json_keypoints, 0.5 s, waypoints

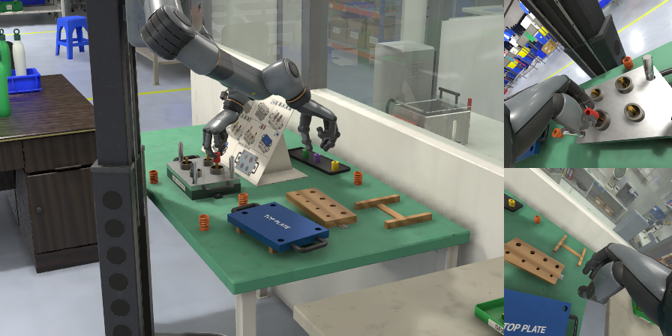R 462 -221 252, 0 0 -100, 92 40 1, 24, tips 17 26 124, 25 67 124, 6 67 124, -13 40 66. L 158 137 112, 1 -1 -100, 68 73 0, 13, tips 17 -31 124, 25 -60 125, 6 -62 124, -14 -43 56. Base. Camera 419 -2049 828, -6 94 -33, 100 7 -1
{"right": {"points": [461.7, -221.2, 372.2, 441.8, -229.5, 252.1, 482.6, -211.9, 252.3], "thumb": [17.1, 26.1, 123.6], "index": [25.4, 67.5, 124.5], "middle": [5.6, 66.7, 124.1], "ring": [-13.1, 40.4, 66.4]}, "left": {"points": [156.6, 137.8, 231.7, 168.7, 148.5, 111.7, 146.5, 124.6, 111.8], "thumb": [16.9, -31.5, 123.5], "index": [24.6, -59.7, 124.7], "middle": [5.6, -61.5, 124.5], "ring": [-13.6, -43.0, 56.1]}, "base": [0.0, 0.0, 0.000]}

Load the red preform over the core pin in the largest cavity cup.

{"right": {"points": [461.8, -221.2, 372.2, 441.9, -229.5, 252.1, 482.7, -211.9, 252.4], "thumb": [17.2, 25.9, 123.5], "index": [25.8, 67.5, 124.5], "middle": [5.6, 66.6, 123.8], "ring": [-13.3, 40.4, 66.5]}, "left": {"points": [156.9, 137.9, 219.1, 165.0, 144.1, 99.1, 151.1, 129.2, 99.2], "thumb": [17.1, -42.4, 120.5], "index": [23.7, -54.0, 122.9], "middle": [5.6, -56.3, 122.5], "ring": [-13.4, -43.1, 56.1]}}
